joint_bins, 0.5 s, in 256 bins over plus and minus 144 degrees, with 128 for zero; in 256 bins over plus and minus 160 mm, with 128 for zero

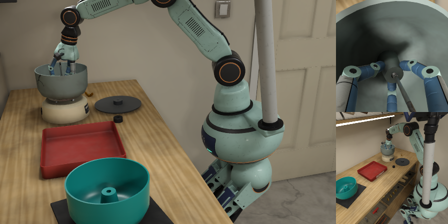R joints 18 26 76 4 54 35, 585 -185 155, 25 -7 -97, 56 -80 20, 31, tips 0 -23 146, 21 12 146, -20 12 146. Torso joints 209. Base. Camera 568 1246 585, -26 -89 -38, -96 28 0

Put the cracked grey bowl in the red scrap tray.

128 126 121 128 137 128 28 128 133 125 123 125 124 134 125 124 128 128 128 128
